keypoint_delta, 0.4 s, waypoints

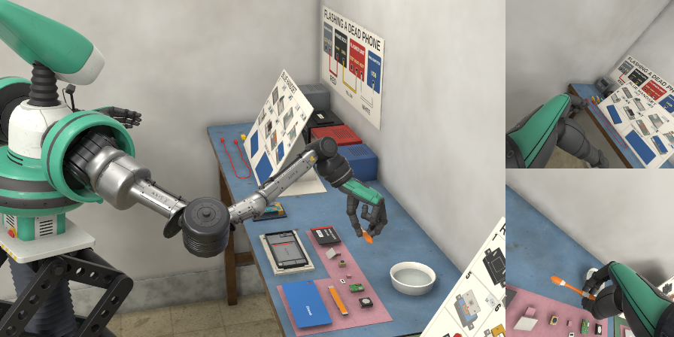R 232 745 1257, -2 97 -23, 100 1 -3, 7, tips 15 35 124, 23 56 125, 6 58 125, -10 43 56, -22 42 51. L -420 682 1879, 92 27 -28, -29 -1 -96, 96, tips 15 12 123, 21 -106 124, 4 -106 125, -13 -107 122, -28 -104 102. Base. Camera 842, -2 42 91, 100 4 0

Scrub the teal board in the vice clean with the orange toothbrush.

R568501427508497486494496485t502515495i498491496m500493496r500500500l500500500 L500500500 B500500500
